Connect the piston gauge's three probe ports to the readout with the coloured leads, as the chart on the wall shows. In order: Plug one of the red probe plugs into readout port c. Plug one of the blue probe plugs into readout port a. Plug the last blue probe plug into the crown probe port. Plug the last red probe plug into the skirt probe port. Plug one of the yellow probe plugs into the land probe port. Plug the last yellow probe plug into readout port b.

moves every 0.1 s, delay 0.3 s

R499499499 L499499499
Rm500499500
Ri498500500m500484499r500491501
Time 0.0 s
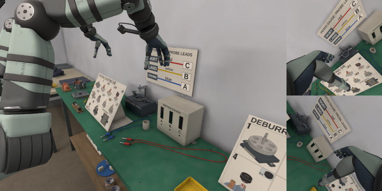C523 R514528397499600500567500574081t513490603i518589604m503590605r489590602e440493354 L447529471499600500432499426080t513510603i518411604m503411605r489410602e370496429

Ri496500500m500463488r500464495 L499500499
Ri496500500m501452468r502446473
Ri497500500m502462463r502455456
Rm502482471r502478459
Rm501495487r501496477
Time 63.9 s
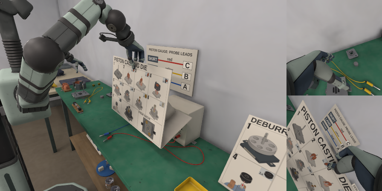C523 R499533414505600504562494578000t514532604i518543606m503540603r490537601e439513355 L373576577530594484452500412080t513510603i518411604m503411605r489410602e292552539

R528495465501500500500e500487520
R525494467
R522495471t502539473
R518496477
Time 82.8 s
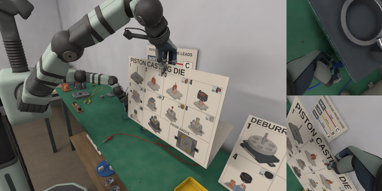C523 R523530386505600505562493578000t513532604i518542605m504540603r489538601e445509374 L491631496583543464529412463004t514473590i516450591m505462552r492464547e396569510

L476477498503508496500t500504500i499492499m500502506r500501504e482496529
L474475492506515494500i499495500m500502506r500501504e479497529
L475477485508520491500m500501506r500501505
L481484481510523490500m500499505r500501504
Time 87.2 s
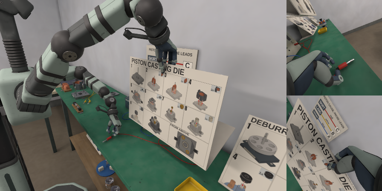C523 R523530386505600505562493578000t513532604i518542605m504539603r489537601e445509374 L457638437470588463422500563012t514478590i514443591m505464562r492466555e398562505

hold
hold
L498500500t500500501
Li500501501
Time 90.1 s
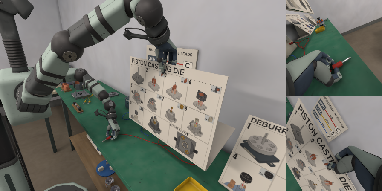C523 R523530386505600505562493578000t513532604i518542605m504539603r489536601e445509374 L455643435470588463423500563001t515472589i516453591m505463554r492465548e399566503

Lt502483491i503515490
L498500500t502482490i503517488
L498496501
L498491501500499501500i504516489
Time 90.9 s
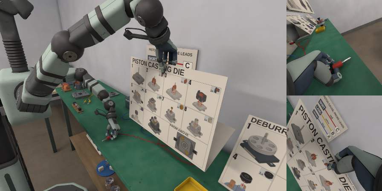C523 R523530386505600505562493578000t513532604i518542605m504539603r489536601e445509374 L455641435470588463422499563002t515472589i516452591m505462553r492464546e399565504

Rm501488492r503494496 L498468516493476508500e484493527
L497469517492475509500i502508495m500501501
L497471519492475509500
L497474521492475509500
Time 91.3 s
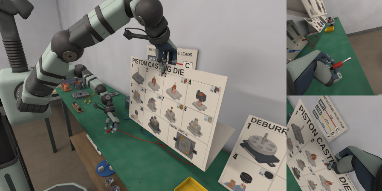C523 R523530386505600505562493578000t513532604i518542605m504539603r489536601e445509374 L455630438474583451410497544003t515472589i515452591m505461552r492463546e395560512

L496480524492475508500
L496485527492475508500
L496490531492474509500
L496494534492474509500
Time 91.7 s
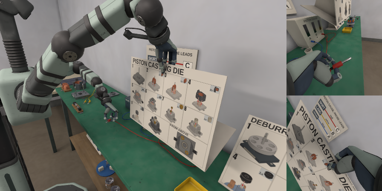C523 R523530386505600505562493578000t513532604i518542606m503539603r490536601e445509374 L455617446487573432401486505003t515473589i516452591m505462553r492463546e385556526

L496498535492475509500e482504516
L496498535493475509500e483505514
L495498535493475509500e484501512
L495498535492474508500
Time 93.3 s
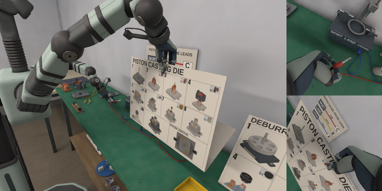C523 R523530386505600505562493578000t513532604i518542606m503539603r490536601e445509374 L454618502565554446497431427003t515473589i516452591m505462553r492463546e368556540

L506517517494479507500
L510514513495482506500
L509511509496486505500t502492496
L507507506497489504500
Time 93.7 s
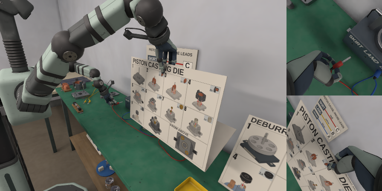C523 R523530386505600505562493578000t513532604i518542606m503539603r490536601e445509374 L455626512574558465530426440003t515473590i516452591m505462553r492463546e373559537

L503503504498494502500
L500500502
Rt502540473r501495497
hold
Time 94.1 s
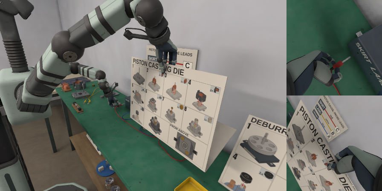C523 R523530386505600505562493578000t513532604i518542606m503539603r490536601e445509374 L459631516575561476545425451003t516473590i516452591m505462553r492463546e378560533

hold
hold
hold
L502499502501502499500
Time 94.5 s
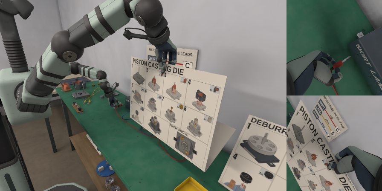C523 R522530386505600505562493578000t513532604i518542606m503539603r489536601e445509374 L459631516575561476546425452003t517473590i516452591m505462553r492463546e378560533

L504500505502504498500
L506500506502505497500
L506500507502505497500
L506500506
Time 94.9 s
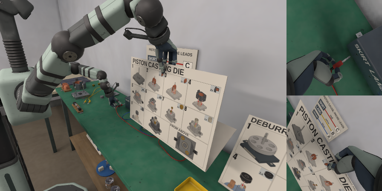C523 R523530386505600505562493578000t513532604i518542606m503539603r489536601e445509374 L460631517575561475543425449003t517473590i516452591m505462553r492463546e378560533

L505499505
L504499504500501500500
L503499504
L501499503
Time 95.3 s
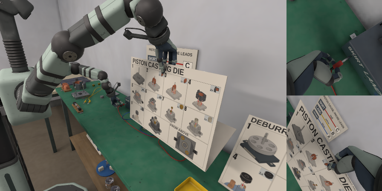C523 R523530386505600505562493578000t513532604i518542606m503539603r489536601e445509374 L464632519576559472539425446003t517473590i516452591m505462553r492463546e379560532

hold
hold
hold
hold
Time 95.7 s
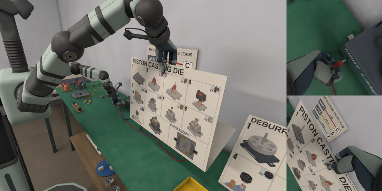C523 R523530386505600505562493578000t513532604i518542606m503539603r489536601e445509374 L465632521575559472539425446003t517473590i516452591m505462553r492463546e379560532

L500499501
L501499502
L502499502
L502499503
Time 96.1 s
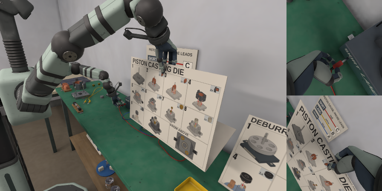C523 R523530386505600505562493578000t513532604i518542606m503539603r489536601e445509374 L465632521575559472539425446003t517473590i516452591m505462553r492463546e380560532

L503499505t500491496i501509495
L504499506t501489495i501511494
L506499507t502487494i502512493
L507499507t502485492i502514491
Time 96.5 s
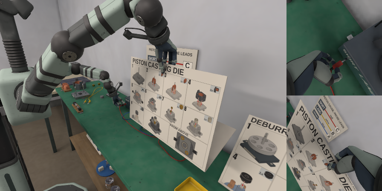C523 R522530386505600505562493578000t513532604i518542606m503539603r489536601e445509374 L466632521575560472539425446003t516473590i516452591m505462553r492463546e380560531

L508498509t502483491i501516490
L509498511t504482490i504517489
L511498512
L510499510
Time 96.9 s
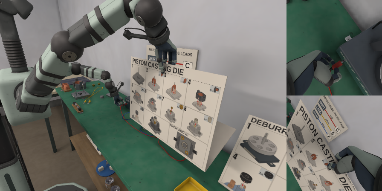C523 R522530385506600505562493578000t513532604i518542606m503539603r489536601e445509374 L468632523575560471539425446002t514472589i515452590m505462553r492463546e382561529

L507499508
L505498508t503483491
L502498505
L499498502
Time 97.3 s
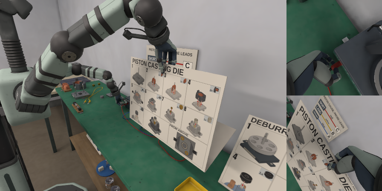C523 R522530385506600505562493578000t513532604i518542606m503539603r489536601e445509374 L470632525575560471539425446001t514471588i516452590m505462553r492463546e384561527

L497498500
L495498498
L495498498
Lt503484492i504516490
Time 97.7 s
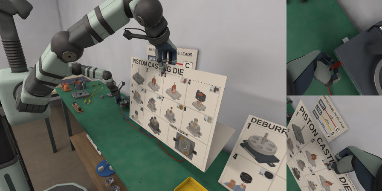C523 R523530386505600505562493578000t513532604i518542606m503539603r489536601e445509374 L470632525575560472539425446001t513472589i515452591m505462553r492463546e384561528

Lt502489494i503512493m500499499
hold
Lt501491495i502510494
Lt500497499i501504499m500501501
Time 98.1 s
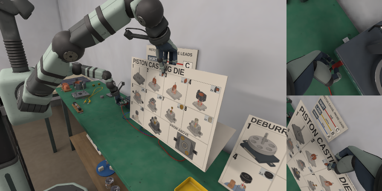C523 R523530386505600505562493578000t513532604i518542606m503539603r489536601e445509374 L470632524575559472539425446002t515472589i515452591m505462553r492463546e383560529

L498499500t499500500i500501500m500501501
Li500499500
L498498501t500500499
L495495503t500501500i500499499
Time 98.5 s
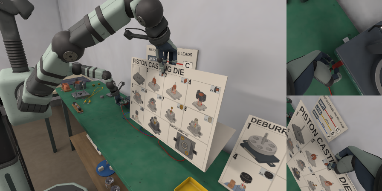C523 R523530386505600505562493578000t513532604i518542606m503539603r489536601e445509374 L470631524575559472539425446004t515473590i515451592m505462553r492463546e383560529

L490491504501501499500t500503500i500498499
L482483501502505499500t500507500i499494499m500501503r500501502
L476476497504509498500t500504501i499493500m500501506r500501504e480489517
L470468499507515497500i499495500m500501507r500501504e472485521
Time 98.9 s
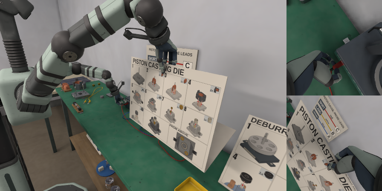C523 R523530386505600505562493578000t513532604i518542606m503539603r489536601e445509374 L469630525575559472539425446005t514474589i515449592m505462553r492463546e382560529

L466465503509520497500r500501504
L465464510510524496500m500500504r500501504
L466468515511525496500r500501504
L465474520511525496500r500501504
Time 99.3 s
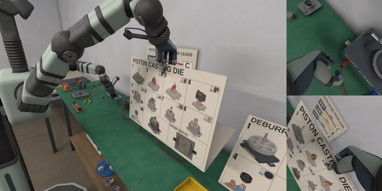C523 R523530386505600505562493578000t513532604i518542606m503539603r489536601e445509374 L459620525572560464526429435012t514479590i514443591m505464559r492464550e373555537

L463480521511526496500
L459486522511526496500m500500501
L457490523511525496500e449506509
L455494525511525496500
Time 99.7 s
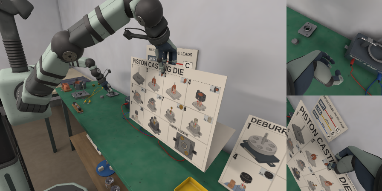C523 R523530386505600505562493578000t513532604i518542606m503539603r489536601e445509374 L442606532558563449491442419012t514478591i514443591m505464562r492466555e348547547

L454498525511525496500
L453499525511526496500
L452499525512526496500
L453500525512526496500
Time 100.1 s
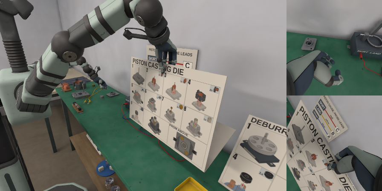C523 R522530386505600505562493578000t513532604i518542606m503539603r489536601e445509374 L423604542542569441459456420012t514478591i514443591m505464562r492466556e325549549

L454501524511526496500
L456505523511525496500
L457511522512525496500
L461518520512526496500
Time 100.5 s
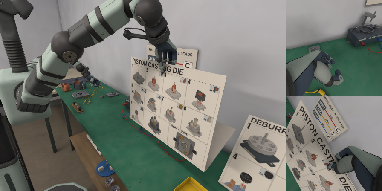C523 R522530386505600505562493578000t513532604i518542606m503539603r489536601e445509374 L403604552524577441429472435012t514478591i514443591m505464562r492466556e308553547

L464525518512526496500
L467533516511526496500
L470537513511525496500
L478539508511523496500
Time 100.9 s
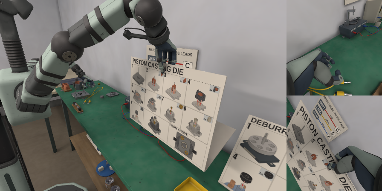C523 R522530386505600505562493578000t513532604i518542606m503539603r489536601e445509374 L387612561508585449409486462012t514478591i514443591m505464562r492466556e301556544

L485536503510521497500
L492530498508516498500
L497521496506511498500
Rt502540472m501489493r503494497 L499511497503506499500
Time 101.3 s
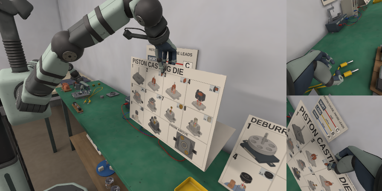C523 R522530386505600504562493578000t513532604i518542606m503539603r489536601e445509374 L377628565498592461400495493012t514478591i514443591m505464562r492466556e303558545

hold
hold
Rm501488492r499497497 L499499499
hold
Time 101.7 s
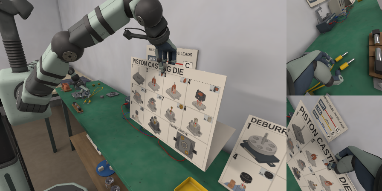C523 R522530386505600504562493578000t513532604i518542606m504539603r491537601e445509374 L376634565495594466400496504012t514478591i514443591m505464562r492466556e305559546

hold
hold
hold
hold
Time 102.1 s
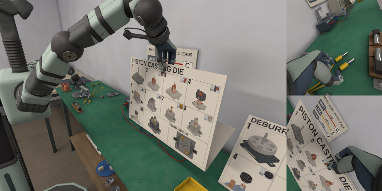C523 R522530386505600505562493578000t513532604i518542606m504540603r491538601e445509374 L376634565495594466400496504012t514478591i514443591m505464562r492466556e305559546

hold
L500500499
hold
hold
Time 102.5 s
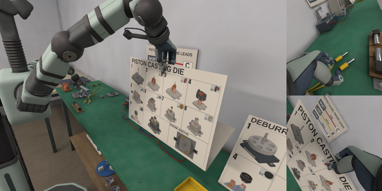C523 R522530386505600505562493578000t513532604i518542606m503540603r491538601e445509374 L376634565495594466400496504012t514478591i514443591m505464562r492466556e305559546

L499499499
L499500498
L500507496
L501514493
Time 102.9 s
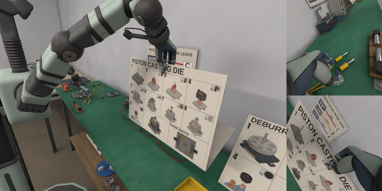C523 R522530386505600504562493578000t513532604i518542606m503540603r491538601e445509374 L376634565495594466400496504012t514478591i514443591m505464562r492466556e305559546

L500516493500501500500
L499513494
L499510496
L499508496
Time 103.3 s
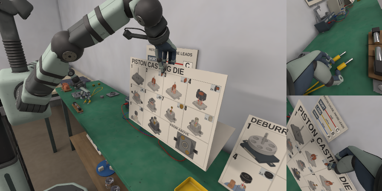C523 R522530386505600505562493578000t513532604i518542606m503540603r491538601e445509374 L377639562495594466400496504012t514478591i514443591m505464562r492466556e306560546

L499505498
hold
Li500500501
hold
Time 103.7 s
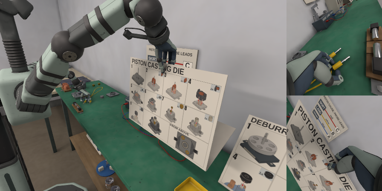C523 R522530386505600505562493578000t513532604i518542606m503540603r491538601e445509374 L377642561495594466400496504012t514478591i514443591m505464562r492466556e306561546

hold
Li500500501
hold
Rt503540473m501487491r499497498
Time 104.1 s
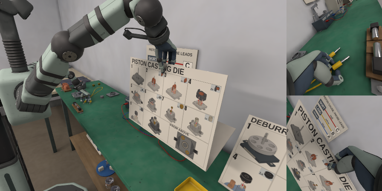C523 R522530386505600505562493578000t513532604i518542606m503540603r491538601e445509374 L377642561495594466400496504012t514478591i514443591m505464562r492466556e306561546

hold
hold
Lt500496500i500504500
L499500500t500495500i500505500
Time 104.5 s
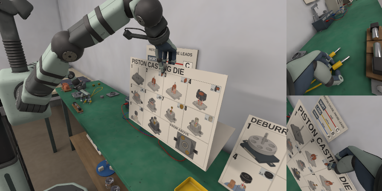C523 R522530386505600505562493578000t513532604i518542606m504540603r490538601e445509374 L377642561495594466400496504012t514478591i514443592m505464562r492466556e306561546

hold
L499500500t500497500i500505500
L499500500i500505500
Lt500498500
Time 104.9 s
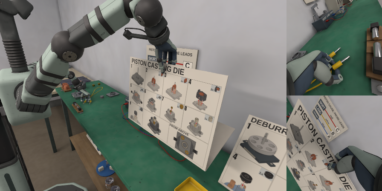C523 R522530386505600505562493578000t513532604i518542606m504540603r489538601e445509374 L377642561495594466400496504006t514474591i515448592m505464562r492466556e306561546

Lt501498498i501504498r500500499
Lt501489494i502511493m500500498r500500498
L499501500t502481489i504518488m500500497
Lt502482490r500500497
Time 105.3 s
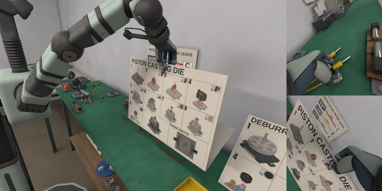C523 R522530386505600505562493578000t513532604i518542606m504540603r489538601e445509374 L377642561495594466400496504004t514474591i515450592m505464562r492466556e306561546

Lt502487494i503512494m500500497
Lt501492497i501508497m500500497r500500498
Lr500500498
Lt501489495i502511495m500500497r500500498
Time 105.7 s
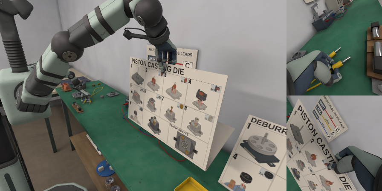C523 R522530386505600505562493578000t513532604i518542606m504540603r489538601e445509374 L377643562495594466400496504001t514472589i516452590m505464559r492466553e307561547

Lt502486493i503513493r500500498
Lt502484492i503515491m500500497r500500498
Lt502485492i502514491r500500498
L498499499t503483491i503515490r500499498
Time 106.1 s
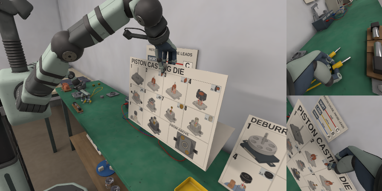C523 R522530386505600505562493578000t513532604i518542606m504540603r489538601e445509374 L377643562495594466400496504002t514473590i516452591m506464556r492466551e307561546

L498495499t502487494i502512493m500499498r500499498
Rm501487490r501498499 L499488500499498500500t502490496i502510495
L501480500498495500500i501509495r500499499
L508473501496491501500e497498499
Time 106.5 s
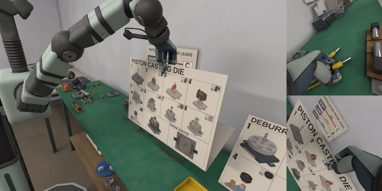C523 R522530386505600505562493578000t513532604i518542606m504540603r489538601e445509374 L377642561495594466400496504001t514472590i516453591m506464554r492465548e306561546

L518467502493487503500m500499500e506496501
L527464503491484504500e513493505
L534462502490481505500
L537465497489479505500
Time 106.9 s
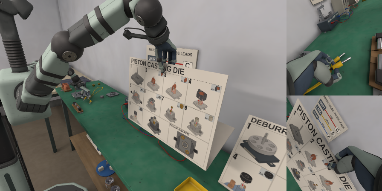C523 R522530386506600504562493578000t513532604i518543606m504540603r490539601e445509374 L380632562497592460400494492002t514473590i515452592m506463552r492464547e305560546

L538470490489477505500t502489495i502510494
L537478480489476505500t502487494i503512493
L537486472488476505500t502485492i503514491
L536493466488476505500t503483491i504516490
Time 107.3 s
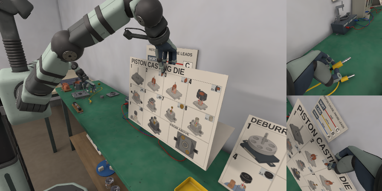C523 R523530386505600505562493578000t513532604i518543606m504540603r490539601e445509374 L396617561505584447408483465003t514473590i515452592m506462553r492464547e311556548

L535498463488475505500t503482489i504517488
L535499462488475505500t503480488i504518487
L535499461487475505500
L534498462487476505500t503481489e536500502
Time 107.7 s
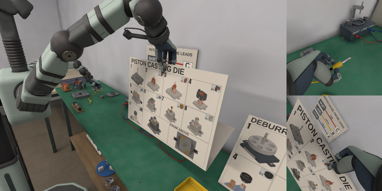C523 R522530386505600505562493578000t513532604i518543606m504540603r490539601e445509374 L412613547519576438427469439002t514472590i515453591m506462553r492464547e318554549

L534498462488476505500e541499500
L534499461488476505500e547498497
L535497460488475505500e550496494
L534499461488475505500
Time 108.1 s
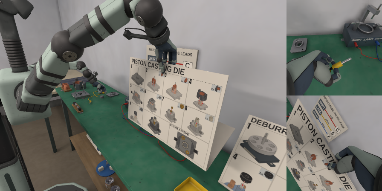C523 R523530386505600505562493578000t513532604i518543606m504540603r490539601e445509374 L426613533534567434450453427001t513471589i516452591m506462553r492464547e328554550

L534501462488475505500
L533505464487476505500
L533511466487475505500
L532519469488476505500
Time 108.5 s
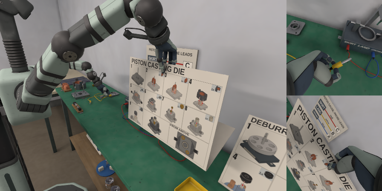C523 R523530386505600505562493578000t513532604i518543606m504540603r490539601e445509374 L444613515554559440486436424001t513471589i516452591m506462553r492464547e354552546

L532526472488476505500
L530529480489477505500e541523471
L527528490489479505500
L522524500491482504500
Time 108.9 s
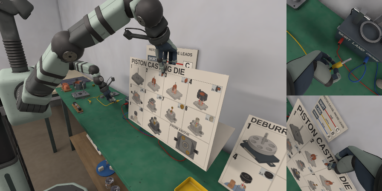C523 R523530386505600505562493578000t513532604i518543606m504540603r490539601e445509374 L457619503567554450512425435001t513471589i516452591m506462553r492464547e370554538

L516517507494486502500
L509510507496491501500t505483491
L503504504t504487494i503514491r499499499
L499500501t503491497i502510495m500500499
